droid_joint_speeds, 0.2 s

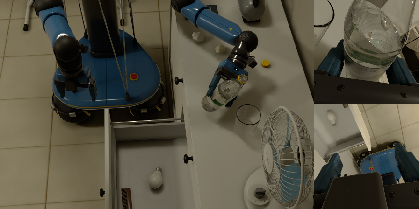R joints -17 57 58 0 -115 28, 680 -27 944, 0 0 -100, -19 -98 0, 94. L joints 37 35 67 -114 75 -42, 706 437 913, 80 -50 -33, -33 -82 46, 67. Torso joints 567. Camera 1577 178 2143, -57 3 -82, 7 100 -1

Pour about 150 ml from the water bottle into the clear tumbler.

[0.00, 0.00, 0.00, 0.00, 0.00, 0.00, 0.00, -0.08, 0.26, -0.59, 0.29, 0.09, 0.30, 0.40, 0.000]
